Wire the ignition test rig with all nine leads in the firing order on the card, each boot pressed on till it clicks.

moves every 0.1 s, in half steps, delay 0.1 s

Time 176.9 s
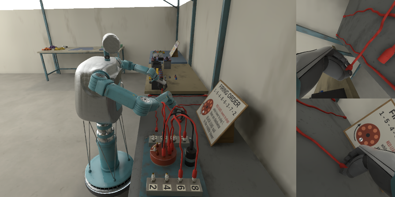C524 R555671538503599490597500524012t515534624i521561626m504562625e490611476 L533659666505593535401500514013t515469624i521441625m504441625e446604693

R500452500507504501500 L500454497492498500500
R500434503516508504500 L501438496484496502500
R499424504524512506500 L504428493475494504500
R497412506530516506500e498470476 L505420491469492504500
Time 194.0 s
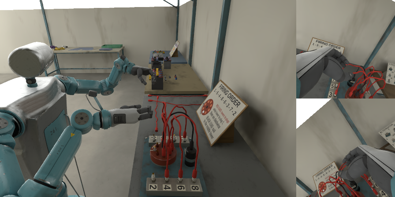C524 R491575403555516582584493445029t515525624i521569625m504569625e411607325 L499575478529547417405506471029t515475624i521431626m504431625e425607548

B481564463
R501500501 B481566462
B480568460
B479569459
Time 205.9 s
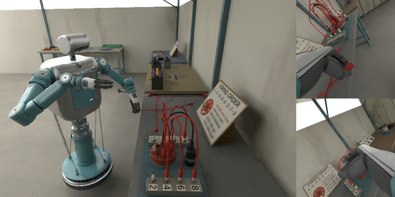C524 R448575474590516541542493410029t515525624i521569625m504569625e339607450 L473657543499600500439500580012t515468624i521441625m504440626e450637629

L525502395500466497500
L530506396499468499500
L533512399500470500500
L536520401500470500500
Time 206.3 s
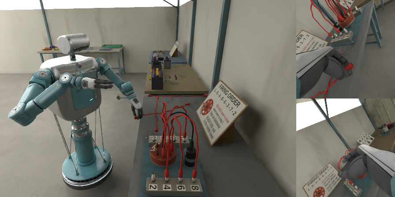C524 R448575474590516541542493410029t515525624i521569625m504569625e339607450 L479658521499600500422499563012t515468624i521441625m504440626e449636604

L536530407500470497500
L533536418500474497500
L529542434499480499500
L519548460499488499500
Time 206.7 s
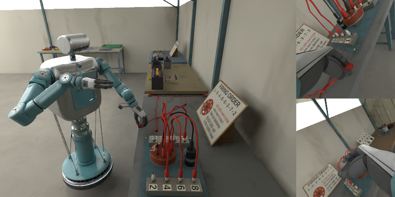C524 R448575474590516541542493410029t515525624i521569625m504569625e339607450 L486664503500600500412500547012t515468624i521441625m504440626e444629584

L509548484499494499500
L504532498
L501514501t501479493i500513495
hold
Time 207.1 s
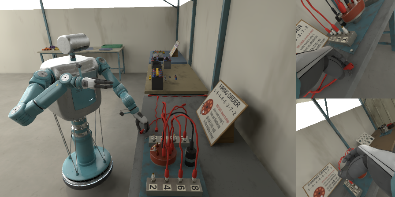C524 R448575474590516541542493410029t515525624i521569625m504569625e339607450 L487671501500600500411500545012t515468624i521441625m504440625e443629582

hold
hold
hold
Lt500489497i499506498m500504498
L501500501t500499500i499500500m500501500
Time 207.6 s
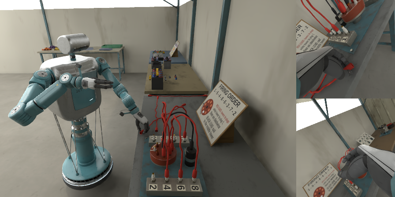C524 R448575474590516541542493410029t515525624i521569625m504569625e338607450 L487671501500600500411500545012t515468624i522442625m504440625e443629582

Lt500501500i500499500m500499500
Lt500501500i500498500m500498500
Lt500501500i501498500m500498500
Lt500502500i500497500m500497500
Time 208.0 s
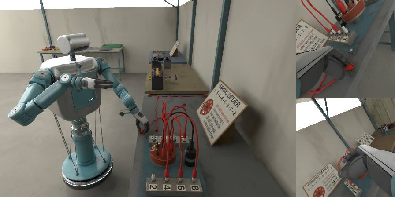C524 R448575474590516541542493410029t515525624i521569625m504569625e338607450 L487671501500600500411500545017t515471625i522439625m504438626e443629582

Lt500507500i500492500m500492500
Lt500506500i499493500
Lt500503500
hold
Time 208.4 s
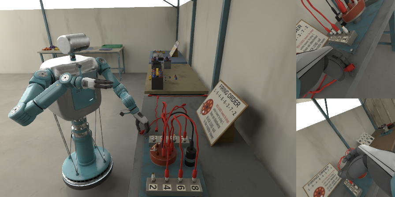C524 R448575474590516541542493410029t515525624i521569625m504569625e338607450 L487671501500600500411500545030t515476625i522432625m504431626e443629582

hold
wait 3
L500496500
L500490500
L500476500
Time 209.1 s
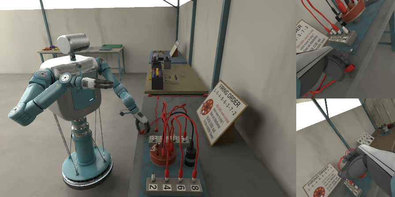C524 R448575474590516541542493410029t515525624i521569625m504569625e339607450 L487670501500600500411500545030t515476625i521431625m504430626e443629582

L500460500
L500442500
L500430500
L500432500
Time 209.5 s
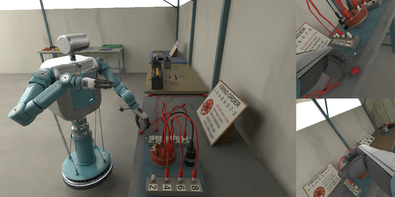C524 R448575474590516541542493410029t515525624i521569625m504569625e338607450 L487659501500600500411501545030t515476625i521431625m504430626e445626581

L500444500
L500466500
L500486500
hold
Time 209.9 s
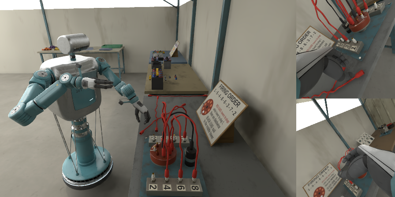C524 R448575474590516541542493410029t515525624i521569625m504569625e338607450 L487651501500600500411500545030t515476625i521431625m504430626e446624580

hold
B501503500
B504514499
B509529499
B513542498
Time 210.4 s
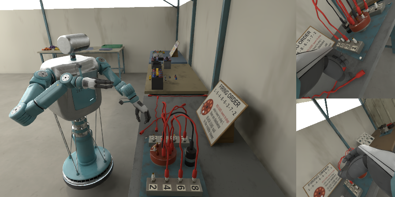C524 R450575476590516541542493410029t515525624i521569625m504569625e343607454 L489651503501600500411501545030t515476625i521431625m504430626e451624584

B515550498
B516553498
B515551498
B513545498
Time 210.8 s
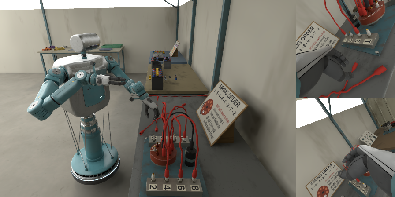C524 R467575490590516540542493409029t515525624i521569625m504569625e360607468 L507651517500600500411500546030t515476625i521431625m504430626e469624598

B510533498
L497498497 B506519499
hold
hold
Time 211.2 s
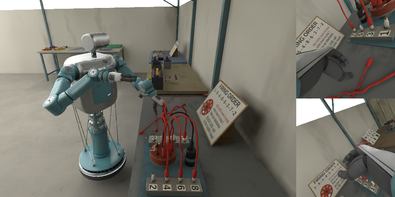C524 R478575499590516540541493409029t515525624i521569625m504569625e368607475 L517651525500600500411500546030t515476625i521431625m504430626e477623604

hold
hold
hold
hold
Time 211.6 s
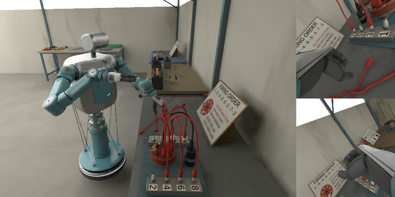C524 R477575498590516540541493409029t515525624i521569625m504569625e367607475 L517651524500600500411500546030t515476625i521431625m504430626e476623604

hold
R503504500496496510500t500498500i500502500m501501500 L519500524501502499500i500499500
R507510501493494519500 L540500551506506497500
R510516501488492524500t500499500i500501500m500501500 L554502571507508496500
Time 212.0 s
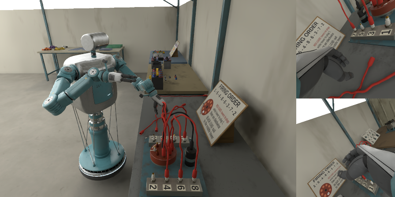C524 R477576498588523541544494410031t515524624i521570625m504570625e368605474 L520651529501600502412501548031t515476625i521430626m504430626e479624608

R511524503487490529500 L560502576507508496500
R511530500484488532500 L563502582508508497500
R511536503484488532500 L565502583508508497500
R513542504482488530500 L565502583508510494500
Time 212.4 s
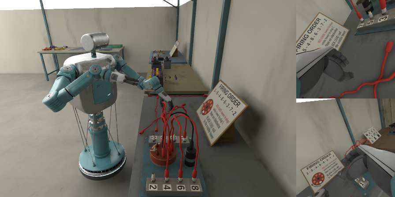C524 R479583498577546544552494415032t515523624i521570625m504570625e371599473 L534651546505600507415500553031t515476625i521430626m504430626e485626620

R514544502481488532500 L563502579508510494500
R513546501481488532500 L560502576510508495500
R511550503480488530500 L559502575507508496500e521488556
R511554503480488530500 L556502575508510494500
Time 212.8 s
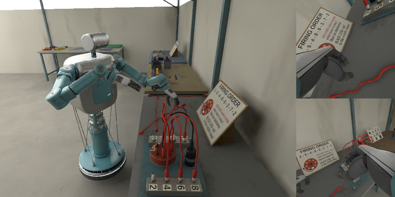C524 R481594499561567542560496420032t515523624i521570625m504570625e376596473 L547652563509599512419500559031t515476625i521430626m504430626e489625633

R513554504478488529500 L554502571508510494500
R511558503478488529500 L553504566508508494500
R513560501477486528500e530490506 L550504564507508493500
R513562504478486526500 L546504562507510493500
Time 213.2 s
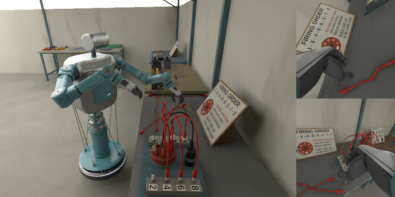C524 R483607499541584535569497427032t515523624i521570625m504570625e383594475 L558652578515597517423500564031t515476625i521430626m504430626e492623642

R510564504477488525500 L545502560508510494500
R511566505475488526500 L544502555508510494500
R510568504474488525500 L541502553507508493500
R510570504474486525500 L538504550507508493500
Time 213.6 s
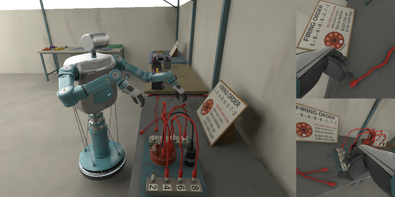C524 R485621500521595522575498434032t515523624i521570625m504570625e390595478 L567653590521595521428500569031t515476625i521430626m504430626e493621649

R509572505474486525500 L534504546507510493500
R509574505474486522500 L529504542507510493500
R509576505472486521500e533508520 L526504536507510493500
R507576504472486521500e532508522 L522504529506508494500
